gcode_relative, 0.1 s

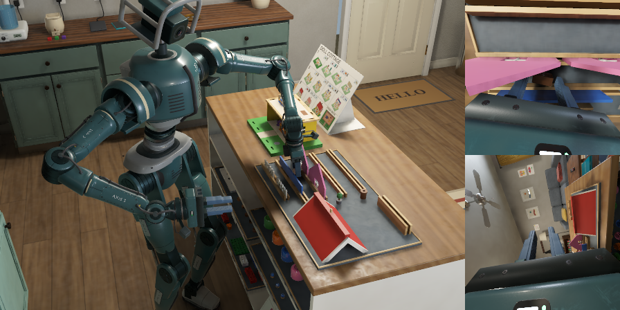R 489 -287 274, 74 68 -1, -1 0 -100, 24. L 422 281 45, 8 7 -99, 63 -78 0, 52. Base. Camera 1191 -1265 1213, -48 69 -54, 83 56 -2

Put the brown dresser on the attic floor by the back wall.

T2 G91 G1 X-0.1 Y0.2 Z-3.9
